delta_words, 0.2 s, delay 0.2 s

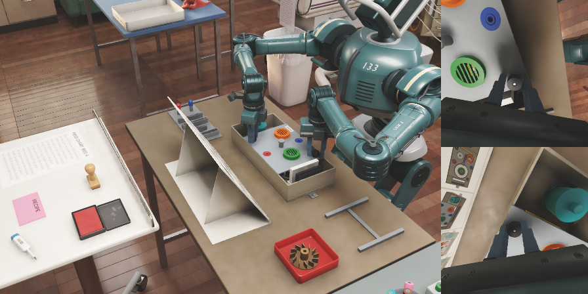R 74 917 1314, 0 100 0, 39 0 92, 24. L 273 916 1215, 0 100 0, 99 0 -13, 30. Base. Camera 1008, -2 59 81, 100 4 0

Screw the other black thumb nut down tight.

R cw 19 close 23 L right 0 cw 19 close 29 B500500500
